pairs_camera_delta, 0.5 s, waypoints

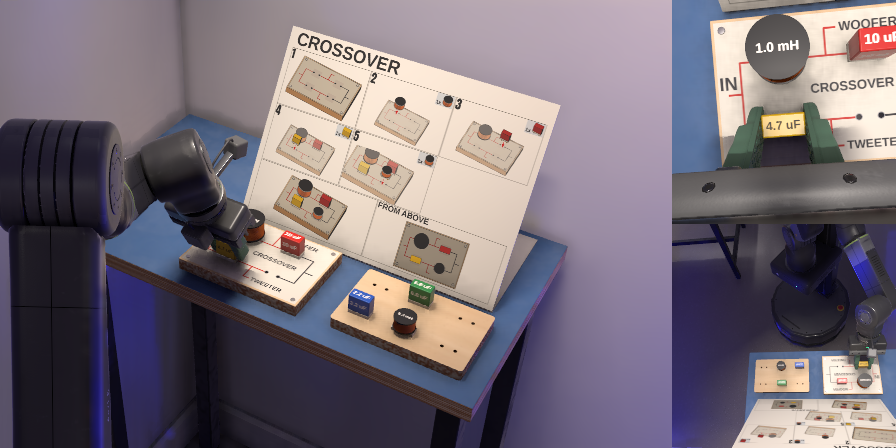R -154 32 1410, 18 47 86, 87 33 -36, 31. Base. Camera 935, 5 -79 -61

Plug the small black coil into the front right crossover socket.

position x=+0 y=+0 z=-1 grip=+17 | base forward=+0 left=+0 turn_left=+0.0
